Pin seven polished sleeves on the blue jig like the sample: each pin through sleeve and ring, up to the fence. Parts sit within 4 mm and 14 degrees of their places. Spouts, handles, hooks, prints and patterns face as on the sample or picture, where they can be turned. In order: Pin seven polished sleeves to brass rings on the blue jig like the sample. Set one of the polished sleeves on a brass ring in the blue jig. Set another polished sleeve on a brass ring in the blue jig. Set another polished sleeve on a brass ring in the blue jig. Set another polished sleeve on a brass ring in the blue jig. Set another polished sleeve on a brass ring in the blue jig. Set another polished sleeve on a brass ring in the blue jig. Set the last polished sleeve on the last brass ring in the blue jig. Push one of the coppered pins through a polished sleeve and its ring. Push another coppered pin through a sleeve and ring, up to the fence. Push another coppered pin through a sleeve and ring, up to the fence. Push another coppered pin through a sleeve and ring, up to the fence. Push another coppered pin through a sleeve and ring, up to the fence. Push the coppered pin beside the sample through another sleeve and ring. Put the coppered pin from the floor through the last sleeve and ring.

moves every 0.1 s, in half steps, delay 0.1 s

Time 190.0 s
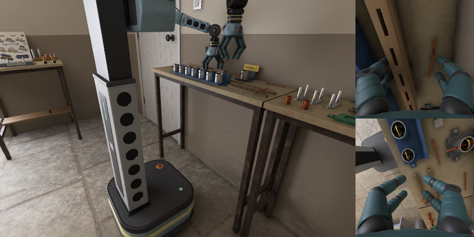C525 R558526469500600500596500528032t519476631i519524631m481524631r481476631e567443398 L551554542500600500591500542090t519553631i519447631m481447631r481554631e480476558

L497512500
L497508500
L496504499
L494502497
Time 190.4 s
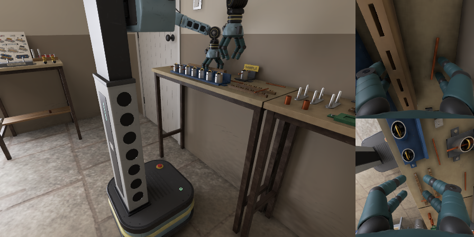C525 R558526469500600500596500528032t519476631i519524631m481524631r481476631e567443398 L551557542500600500591500542090t519553631i519447631m481447631r481554631e480477557

L490500496
L486498494
L482498493
L480498491
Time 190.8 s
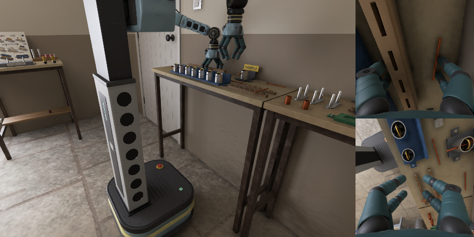C525 R558526469500600500596500528032t519476631i519524631m481524631r481476631e567443398 L550558541500600501591500542090t519553631i519447631m481447631r481554631e480477558

L483500494
hold
L496496499
L499492499
